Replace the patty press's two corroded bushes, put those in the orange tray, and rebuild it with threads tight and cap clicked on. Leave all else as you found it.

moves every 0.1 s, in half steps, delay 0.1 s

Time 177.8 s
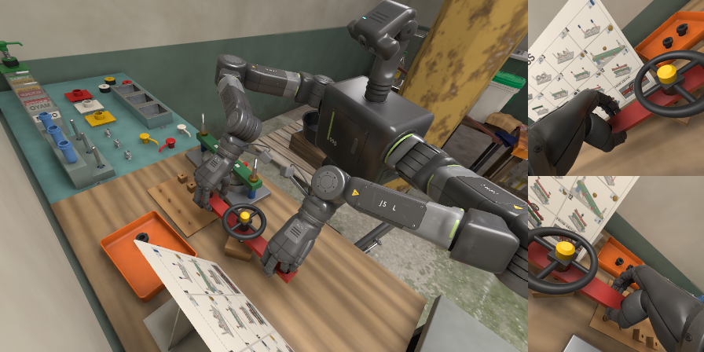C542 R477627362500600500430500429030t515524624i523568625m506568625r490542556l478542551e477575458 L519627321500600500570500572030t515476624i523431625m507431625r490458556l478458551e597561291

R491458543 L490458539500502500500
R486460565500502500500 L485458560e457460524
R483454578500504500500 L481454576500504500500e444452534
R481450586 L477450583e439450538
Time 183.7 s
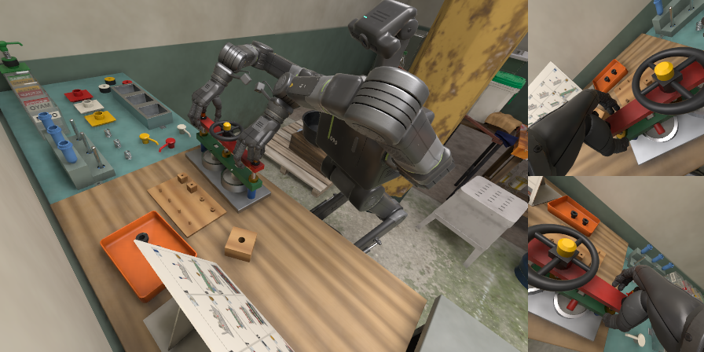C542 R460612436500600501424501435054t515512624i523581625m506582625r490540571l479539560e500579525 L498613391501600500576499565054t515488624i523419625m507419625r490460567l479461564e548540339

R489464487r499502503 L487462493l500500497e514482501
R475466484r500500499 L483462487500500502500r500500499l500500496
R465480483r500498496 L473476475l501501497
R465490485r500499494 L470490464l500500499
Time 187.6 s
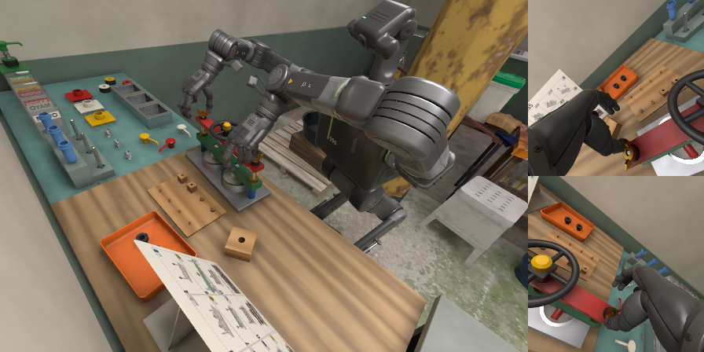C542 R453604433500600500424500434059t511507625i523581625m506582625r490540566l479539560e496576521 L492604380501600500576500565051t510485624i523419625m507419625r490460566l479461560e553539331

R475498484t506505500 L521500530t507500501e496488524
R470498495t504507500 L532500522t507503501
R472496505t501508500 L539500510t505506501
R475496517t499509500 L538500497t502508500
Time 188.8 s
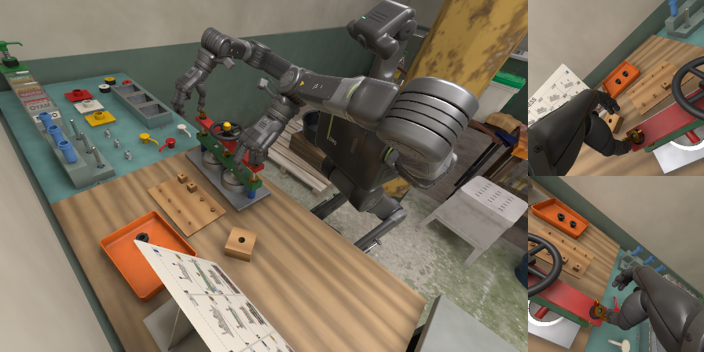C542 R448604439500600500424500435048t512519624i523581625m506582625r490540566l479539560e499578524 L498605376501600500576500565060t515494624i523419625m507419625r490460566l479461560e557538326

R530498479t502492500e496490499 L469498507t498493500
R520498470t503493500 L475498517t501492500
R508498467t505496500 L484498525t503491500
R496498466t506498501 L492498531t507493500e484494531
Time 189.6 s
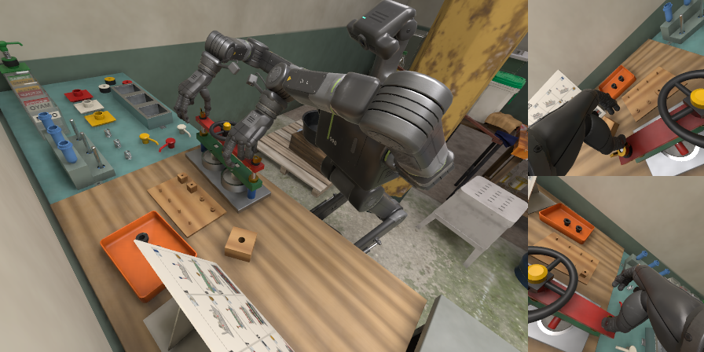C542 R450605431500600500424500435061t516505625i523581625m506582625r490540566l479539560e494576518 L493604383500600500576500565046t514480623i523419625m507419625r490460566l479461560e552537333

R472496512t501510500 L538500503t504507501
R480496524t498509500 L537498491t501509501
R488498530t496507500 L532498481t498509501
R500498533t495504499 L519498472t495507500
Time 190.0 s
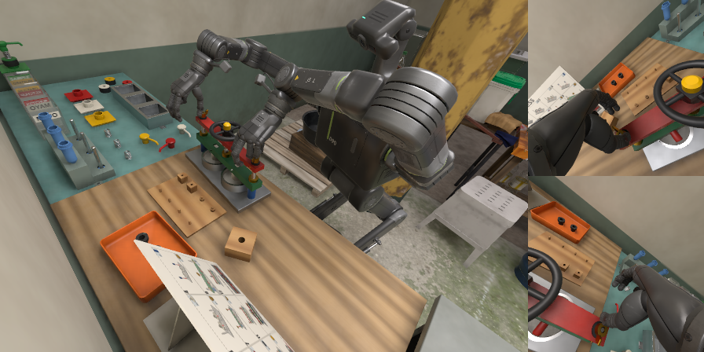C542 R444605433500600499424500435052t521514625i523581625m506582625r490540566l479539560e495576519 L499605383500600500576500565051t522485624i523419625m507419625r490460566l479461560e555536331

R510498533t493501499 L508500467t494505500
R522498528t493498500 L496500466t493503500
R530500520t493495500 L487498470t492500500
R537500507t495492501 L477498478t493497500e501504494
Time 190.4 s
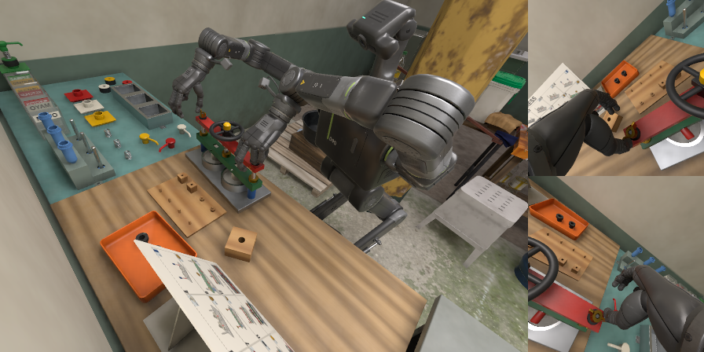C542 R446605439500600499424500435046t515520624i523581625m506582625r490540566l479539560e498578523 L500605378500600500576500565060t518494625i523419625m507419625r490460566l479461560e557538327

R538500497t497491501 L472498489t495494499
R533498483t500490501 L469498500t498493499
R523496475t503492500 L472498512t500492500
R513496466t505495500 L478498521t502492500
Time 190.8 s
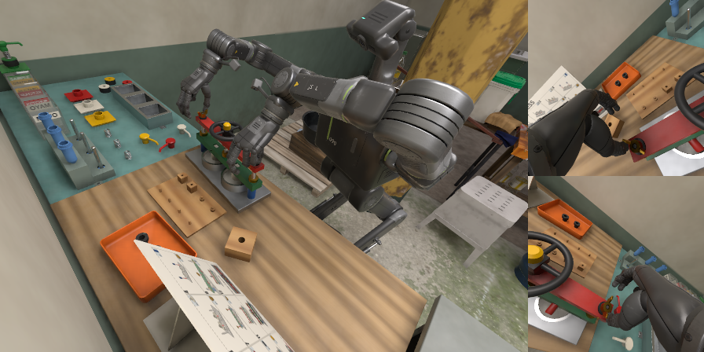C542 R452605438500600500424500435054t509512624i523581625m506582625r490540566l479539560e498578524 L494605376501600500576500565058t510492624i523419625m507419625r490460566l479461560e555539328

R502498466t506497500 L489498528t505493500
R491498469t507500500e481486477 L500498533t506495500
R481498477t506503500 L512498534t507497501
R472496487t505505500 L524498529t508500501
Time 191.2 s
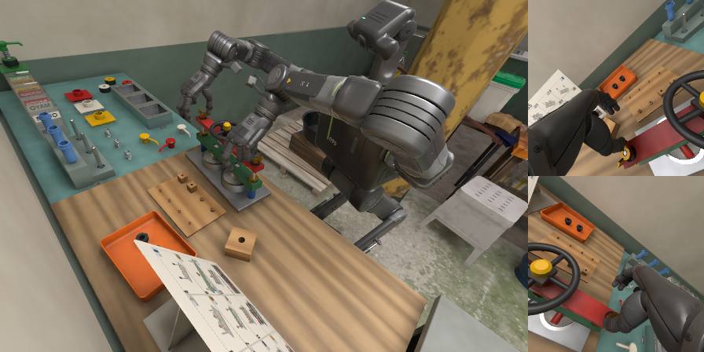C542 R452605432500600500424500435061t514505624i523581625m506582625r490540566l479539560e495576520 L492605381500600500576500565049t510483623i523419625m507419625r490460566l479461560e552538333

R470498497t503508500 L532500520t508503501
R469498509t502509500 L537502509t506506501
R475498518t499510500 L538500497t503508501
R485498527t497508500 L535500484t500509501
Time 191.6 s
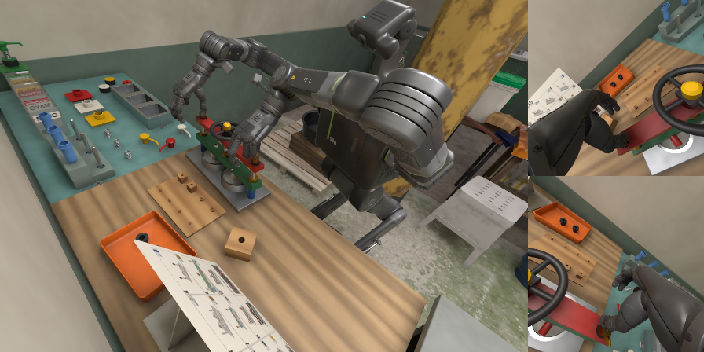C542 R446605432500600500424500435057t520510624i523581625m506582625r490540566l479539560e494576518 L497605384500600500576500565047t520481624i523419625m507419625r490460566l479461560e553537333

R496498532t495506500 L527498474t497509500
R508498533t493503500 L514498468t495507500
R519498532t492499500 L502498466t493504500
R527500523t493496500 L489500468t492501500e510504484
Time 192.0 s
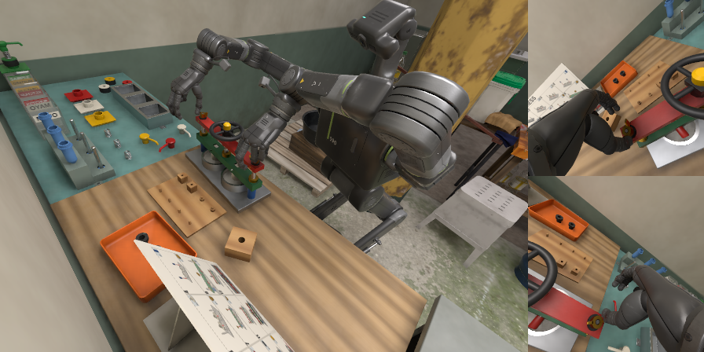C542 R445605437500600499424500435047t518520624i523581625m506582625r490540566l479539560e497577522 L500605380500600500576500565058t521492625i523419625m507419625r490460566l479461560e556537328

R533500515t495493501 L480500474t493498499
R537500501t497492501 L473498485t494495499
R534498488t499491501 L470498497t497493499
R527498476t502492500 L471498507t499492500
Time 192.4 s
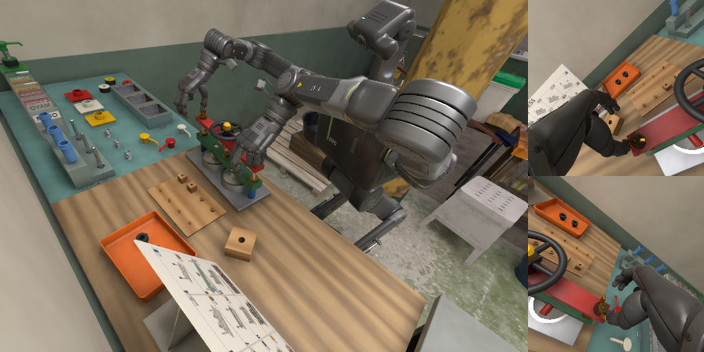C542 R450605439500600500424500435050t510516624i523581625m506582625r490540566l479539560e499578525 L496605376501600500576500565060t512494624i523419625m507419625r490460566l479461560e556538327

R518498469t504493500 L475498517t501492500
R507498465t505496500 L485498525t503492501
R496498466t506499500e481484479 L496498532t506493501
R484496473t507502500 L506498534t507495501
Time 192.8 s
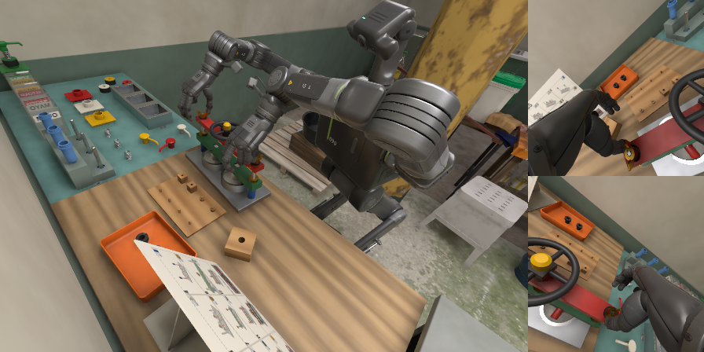C542 R453605434500600500424500434060t511507624i523581625m506582625r490540566l479539560e496577521 L492605379501600500576500565053t509487624i523419625m507419625r490460566l479461560e553539331

R476496482t506504500 L517498531t508498500
R473498491t505506500 L525500523t508502500
R475498500t503508500 L528500513t507505500
R482498508t500509500 L528500505t504508501
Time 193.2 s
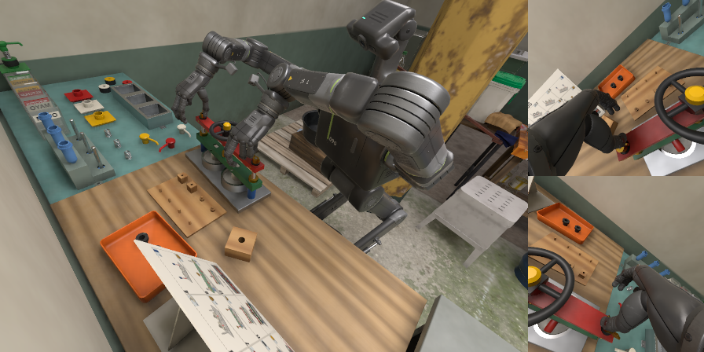C542 R448605431500600500424500435061t519506624i523581625m506582625r490540566l479539560e494576518 L494605384500600500576500565045t516479624i523419625m507419625r490460566l479461560e552538333

R487496511t498510500 L525500500t502510501
R491496512t495510500 L521500497t499512501
R493498513t492511500 L517502496t496514501
R495498511t490511500 L515502498t493516501
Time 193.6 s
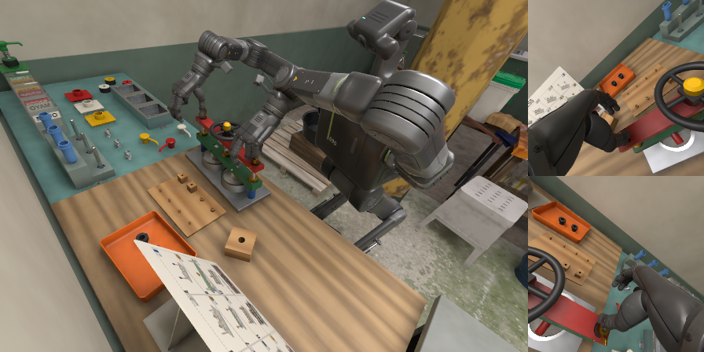C542 R446605432500600500424500435058t524509624i523581625m506582625r490540566l479539560e494576519 L497605383500600500576500565044t523478624i523419625m507419625r490460566l479461560e553537332

Rt488510499 L515502498t491518500
R496498507t486510499 Lt488519500
Rt484509499 Lt486521499
Rt483509498 L512502501t484522499
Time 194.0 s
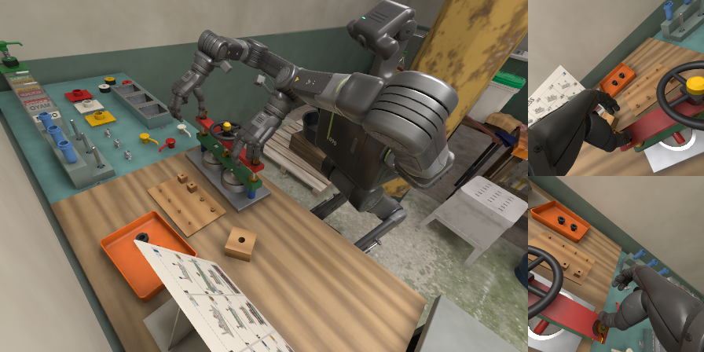C542 R446605433501600499424500435055t523512625i523581625m506582625r490540566l479539560e494576519 L497605383500600500575500566045t524479624i523419625m507419625r490460566l479461560e554537332

Rt482509498 Lt482523499
Rt481510498 Lt481523498
Rt481510498 Lt480523497
Rt480510497 Lt479524497
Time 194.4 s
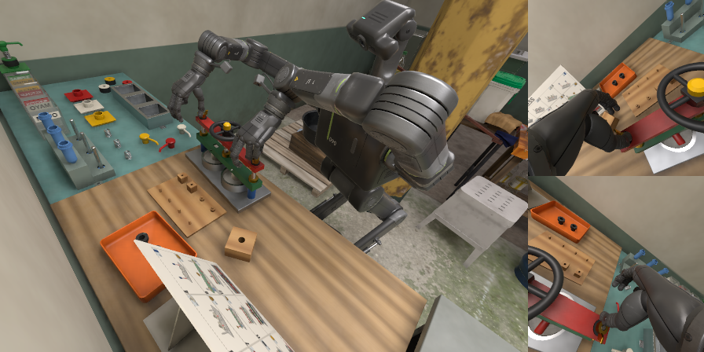C542 R446605432501600499424500435054t521512624i523581625m506582625r490540566l479539560e494576519 L497604383499600500575500566049t522483624i523419625m507419625r490460566l479461560e553537332

Rt479510497 Lt478524496
Rt479510497 Lt478524496
R497496505t478510497 L516504504t477523495
R498496500t478510497 L511504507t477523494e498496508
